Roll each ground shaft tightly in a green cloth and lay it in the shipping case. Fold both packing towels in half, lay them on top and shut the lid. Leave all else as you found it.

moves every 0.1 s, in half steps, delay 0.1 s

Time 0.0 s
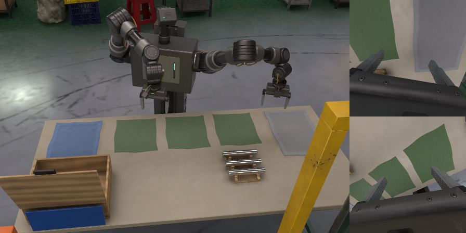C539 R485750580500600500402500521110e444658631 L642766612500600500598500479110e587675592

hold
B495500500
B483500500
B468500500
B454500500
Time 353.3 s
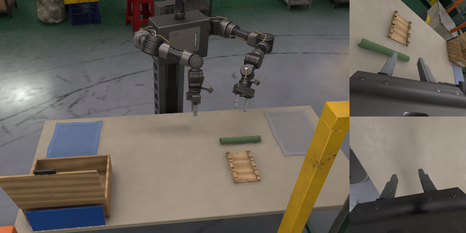C539 R537785618502598483511483402052e480696645 L597769609476557422412454493050e646724717

L532514610556468528500e512412533
L545514618558460524500e510412538
L554512622557452518500e510420541
L562510627555444515500e506424543
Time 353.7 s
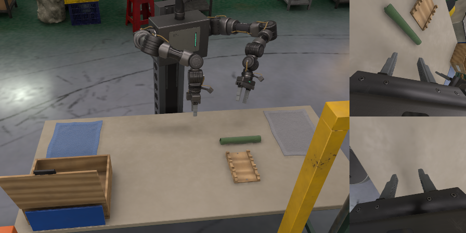C539 R537785618502598483511483402052e480696645 L603771631477578442427447457050e649707724

L565506627554440513500e505432544
L566500626551438510500e503436546
L564494623546436506500e502442544
L558490617542436502500e501448542
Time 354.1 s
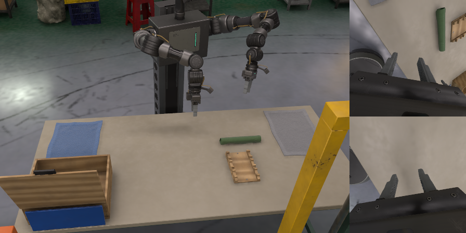C539 R537785618502598483511483402052e480696645 L615773656487593466457464417050e651694734

L553488609536440501500e500454540
L545488600532446498500e498460537
L536488586527452497500e497466533
L529488572522458498500e497474525
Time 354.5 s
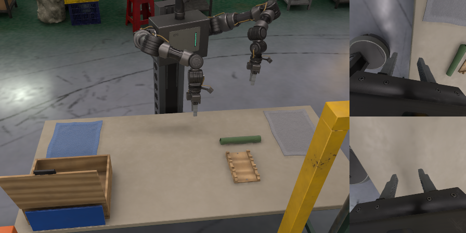C539 R537785618502598483511483402052e480696645 L626771678496599487497487401050e651685743

L522488557517466496500e498480520
L515492542512474497500e498486515
L509496525508484497500e498492508
L505498511e499496503
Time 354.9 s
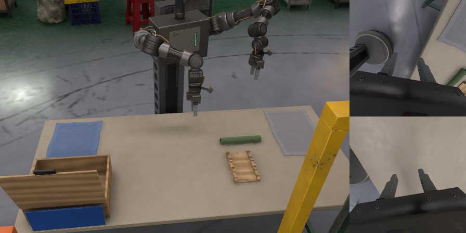C539 R537785618502598483511483402052e480696645 L631769690500600498522498402050e651680748

Le500498500
hold
hold
hold
B502500500
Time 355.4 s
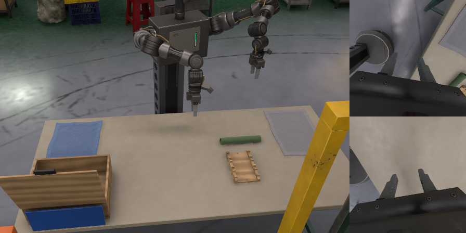C539 R537785618502598483511483402052e480696645 L631768692500600500525500403050e651680748

B511500500
B524500500
L503502493501500502500 B538500500
B550500500
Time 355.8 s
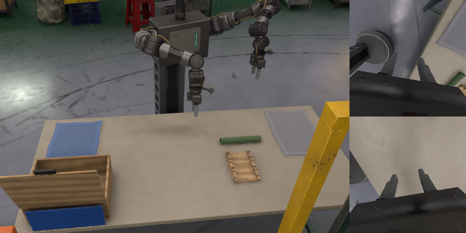C539 R539784615502598482511482402052e482695640 L633768689501600499524499403050e653680744

L503504493 B557500500
B559500499
B561500499
B556500500
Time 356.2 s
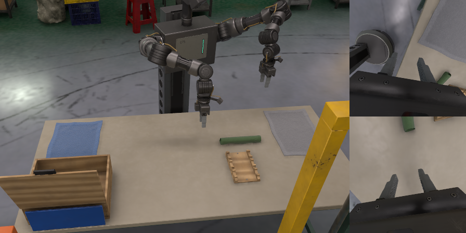C539 R549785592502598483511483402052e492696619 L643768666500600500524500403050e663680722

B548500500
B538500500
B524500500
hold
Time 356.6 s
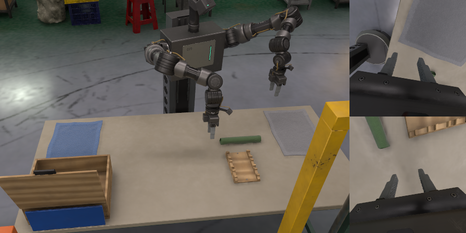C539 R558785572501599483511483402052e500696599 L652769646500600500524501403050e671680703

hold
hold
hold
hold
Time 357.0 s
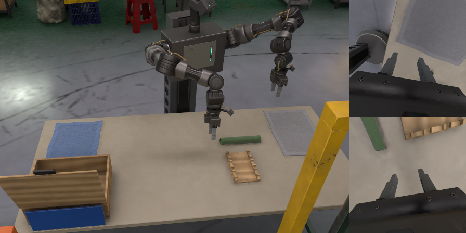C539 R558784571502598482511482402052e501696597 L652768645500600500524500403050e672680700

hold
hold
hold
hold
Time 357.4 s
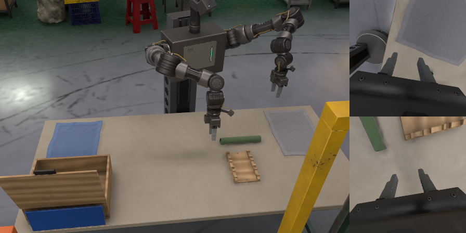C539 R558785571502598483511483402052e501696597 L652768644500600500524500403050e672680700

hold
hold
R510502505
R523504514
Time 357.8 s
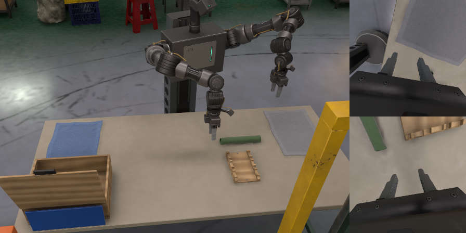C539 R558785571502598483511483402052e501696597 L652768644500600500524500403050e672680701

R540508522
R554510529
R568514535
R574516541
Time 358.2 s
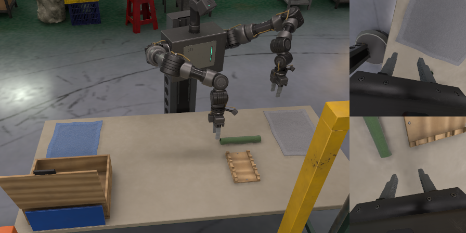C539 R565786575502598483511483402052e508697599 L652768644500600500524500403050e672680701

R576516541
R576516541500500500503e573514529
R576516541e574514534
R576516541e571516537
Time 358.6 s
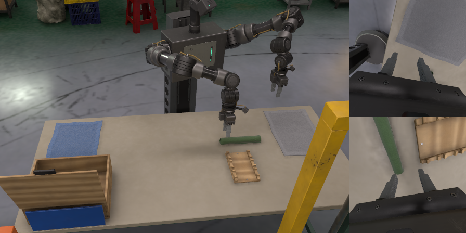C539 R580789583501599483511483402052e522700603 L652768644500600500524500403050e672680701

R574516538
R568520532499502498500
R553526523
R539530513
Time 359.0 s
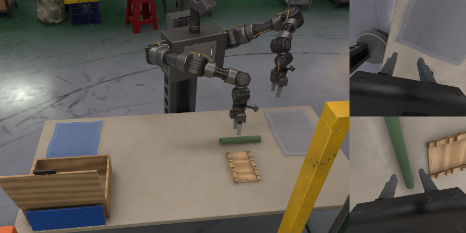C539 R595793590501598483510483402055e536705611 L652768644500600500524500403050e672680701

R524526504
R514520500
R506510498
hold
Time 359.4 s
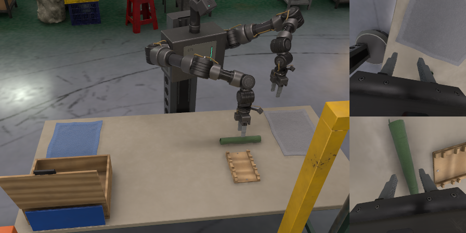C539 R601798592501598483510483402055e542710614 L652768644500600500524500403050e672680701

hold
hold
R500504500
R499508498
R501516497
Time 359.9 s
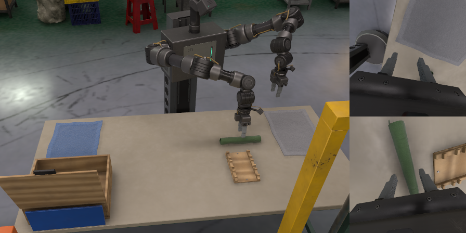C539 R601799592502598482510482402055e543710614 L652768644500600500524500403050e672680701

R500520496502498499500
R500526496
R498528494
R500528496
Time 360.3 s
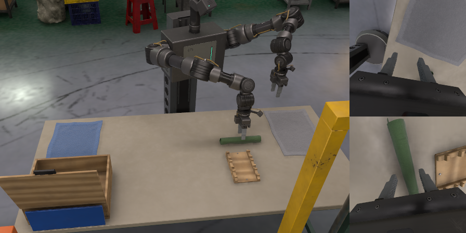C539 R601803591502599483510483402055e543713614 L652768644500600500524500403050e672680701

R500524496500500500497
R499518498
R499514498
hold
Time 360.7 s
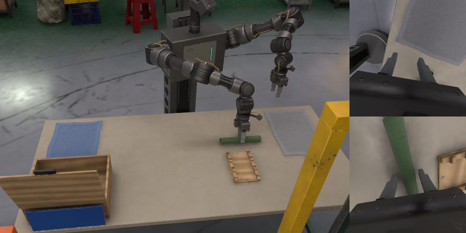C539 R601808590502599484511483402052e543717613 L652768644500600500524500403050e672680701

hold
hold
R500498500500500500493
hold
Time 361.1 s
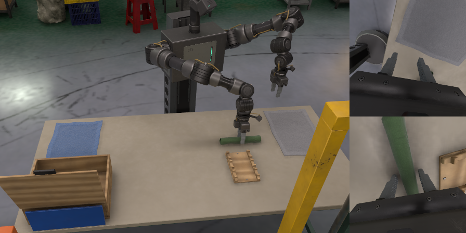C539 R601809590502599483511483402052e543717613 L652768644500600500524500403050e672680701

hold
hold
R500500500500500500493
hold
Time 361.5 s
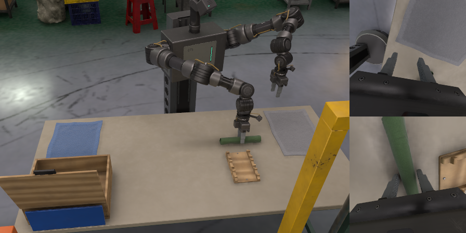C539 R601808590502599484511483402038e543717613 L652768644500600500524500403050e672680701

hold
hold
R498500501500500500463
hold
hold
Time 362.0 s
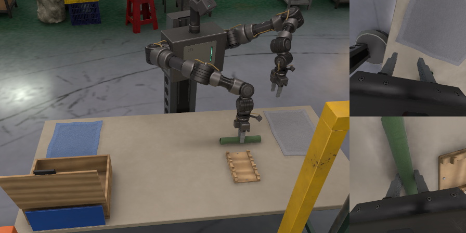C539 R601808590502599483511483402032e543717613 L652768644500600500524500403050e672680701

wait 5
R498494501
R498488501
R498476501
R498462501
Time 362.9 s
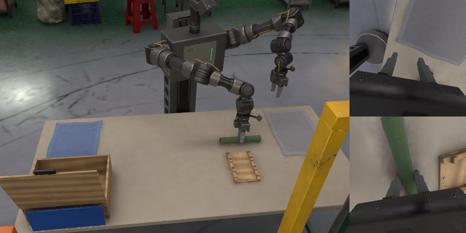C539 R601808590502599484511484402032e543717613 L652768644500600500524500403050e672680701

R499446503
R496440505e493454504
R491424501e488446503
R484420501e481442500
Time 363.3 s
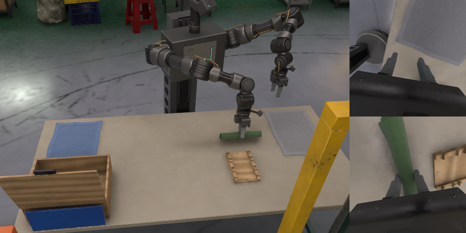C539 R600799590502599484511484402032e542711613 L652768644500600500524500403050e672680701

R476416496497496499500e471440495
R466420495497494502500e465442494
R459420491497492502500e460440493
R456424490497492502500e456440495
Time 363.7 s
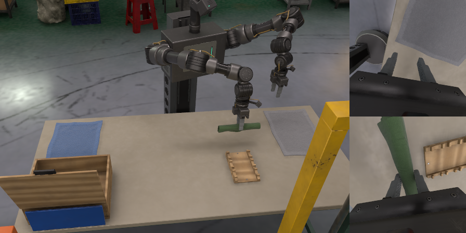C539 R595784589502598483513482402032e536700612 L652768644500600500524500403050e672680701

R457428489496492500500e456440497
R461434491496492500500e461438506
R467442493e469444510
R471452495498496501500e477460508
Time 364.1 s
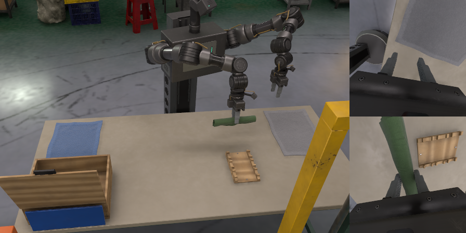C539 R587771587502598480519480404032e528689612 L652768644500600500524500403050e672680701

R479464497498496501500e482474505
R486472497e488482503
R493482500e495490503
Re498494501
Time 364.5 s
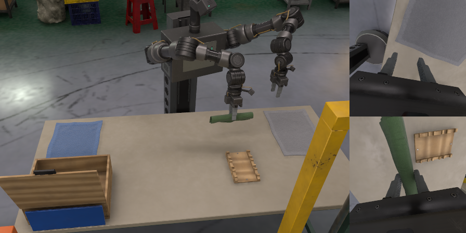C539 R584766586502598480521480404032e523683613 L652768644500600500524500403050e672680701

hold
hold
hold
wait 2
B500500499
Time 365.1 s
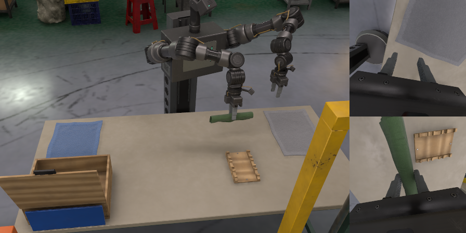C539 R583765586502598480521480404032e523683612 L652768644500600500524500403050e672680700

B500500497
B501500494
B501500491
B501500489
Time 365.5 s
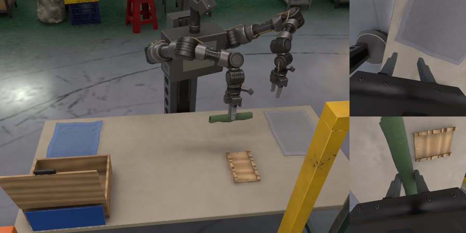C539 R582765585502598480520480404032e522683612 L652768643500600500523500403050e672680699

B501500488
B502500486
B502500485
B502500484
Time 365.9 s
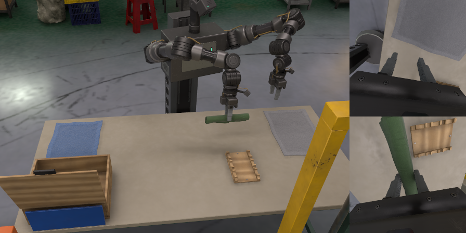C539 R577765583501598480516480403032e518683612 L649768638500600500519500402050e671680694

B502500484
B502500483
B502500483
B502500483
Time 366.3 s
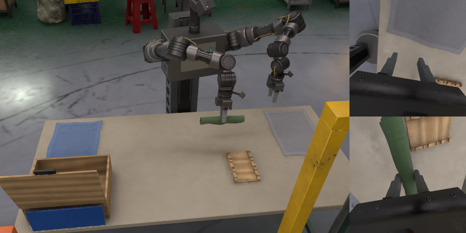C539 R570765580500598480511480403032e513683612 L644768631500600500515500401050e670680686

B502500484
B502500485
B502500486
B502500488
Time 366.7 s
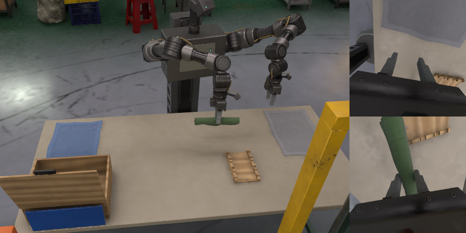C539 R563765577499598480507480402032e508683613 L640768625500600500510500400050e668680679

B501500490
B501500492
B501500494
B500500496
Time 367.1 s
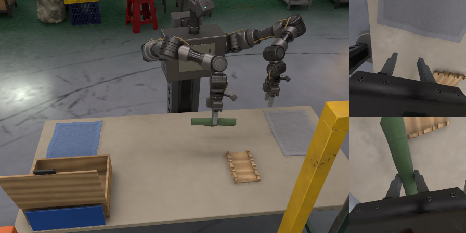C539 R559765576498598480504480402032e504683613 L637768622500600500507500400050e667680674

hold
B500500498
B501500497
B501500494
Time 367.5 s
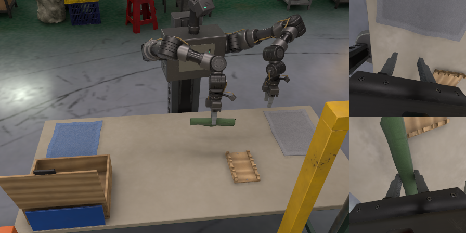C539 R558765576498598480503480402032e504683613 L636768621500600500506500400050e666680673

R498494501 B501500492
B501500490
B501500488
B502500486
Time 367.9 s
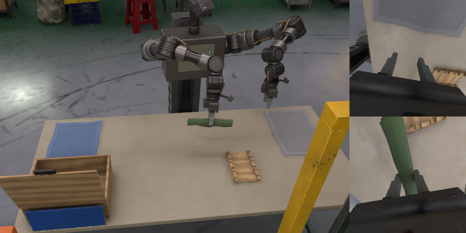C539 R554765575498598480500480402032e501683613 L634768618500600500504500400050e665680669

B502500484
B502500484
B502500483
B502500483
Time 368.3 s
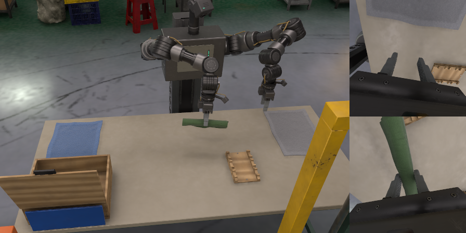C539 R547765573497598480496480402032e496683614 L629768612500600500499500400050e663680663

B502500483
B502500484
B502500484
B502500485
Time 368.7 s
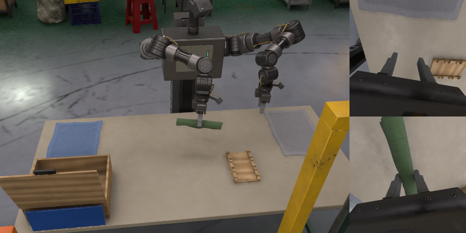C539 R540765572496598480491480402032e491683615 L623768607500600500494500400050e660680655

B502500486
B501500488
B501500491
B501500493
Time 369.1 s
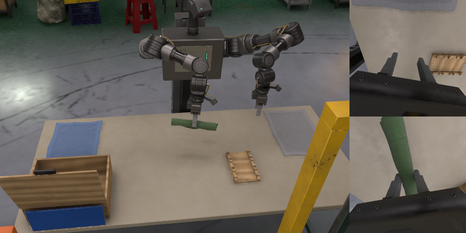C539 R534765571495598480487480403032e487683617 L619768603500600500490500401050e657680649

B501500494
hold
hold
B500500498
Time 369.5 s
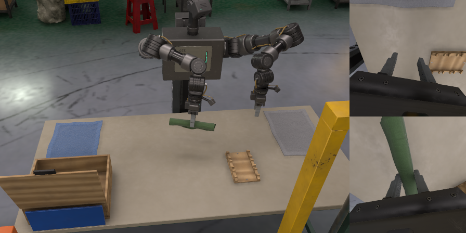C539 R532765571495598480486480403032e485683617 L617768601500600500489500401050e656680647

B500500496
B501500493
B501500491
B501500489
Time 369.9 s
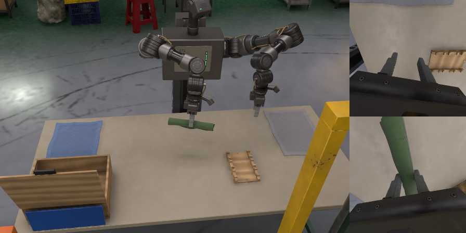C539 R530765571494598480484480403032e484683618 L616768600500600500487500401050e655680645

B502500487
B502500485
B502500484
B502500484
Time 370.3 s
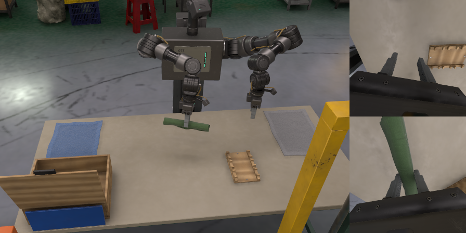C539 R524765570494598481480480404032e480683619 L611768596500600500483500401050e652680640

B502500483
B502500483
B502500483
B502500484
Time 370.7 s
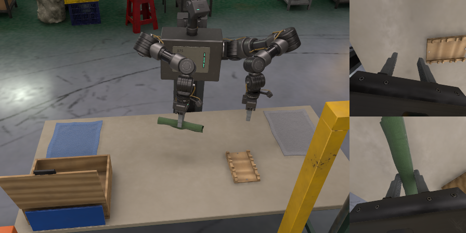C539 R516765570493598481476480405032e475683621 L604768591500600500478500402050e648680633

B502500485
B502500487
B501500489
B501500491
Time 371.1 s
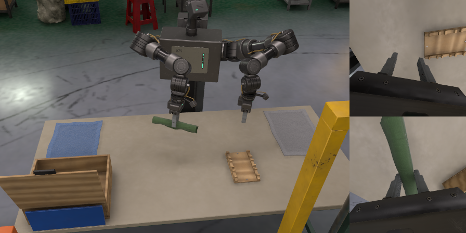C539 R510765570492598481471480406032e470683623 L599768588500600500474500403050e644680627

B501500492
B501500495
B500500497
hold
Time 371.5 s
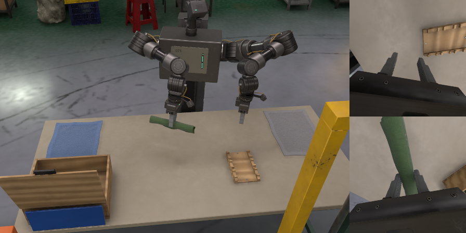C539 R507765570492598482470480407032e468683624 L596768586500600500472500404050e642680625

B500500498
B501500495
B501500492
B501500490
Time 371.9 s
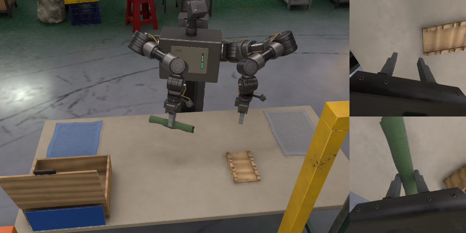C539 R506765571491598482469480407032e468683624 L595768585500600500471500404050e641680624

B501500488
B502500487
B502500485
B502500484
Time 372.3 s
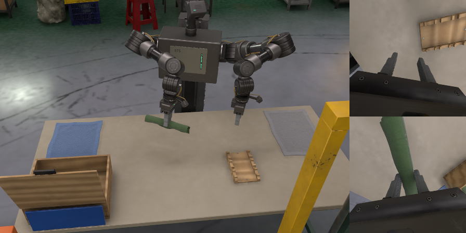C539 R500765571491598482465480408032e464683626 L590768583500600500468500405050e637680619

B502500483
B502500483
B502500483
B502500484
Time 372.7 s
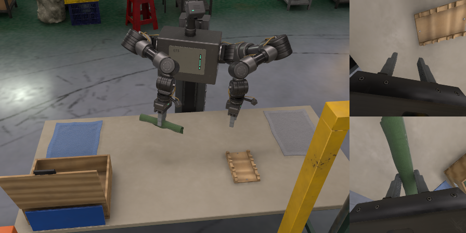C539 R492765572490598483461480410032e460683629 L583768579500600500463500407050e632680614

B502500485
B502500486
B502500487
B501500489
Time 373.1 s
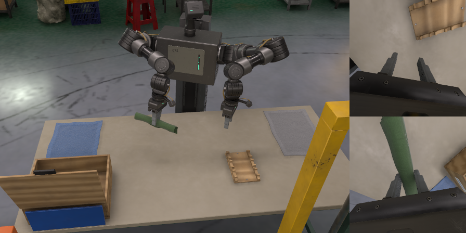C539 R486765573489598483457480412032e455683632 L576768576500600500459500409050e627680608

B501500491
B501500493
hold
B500500498
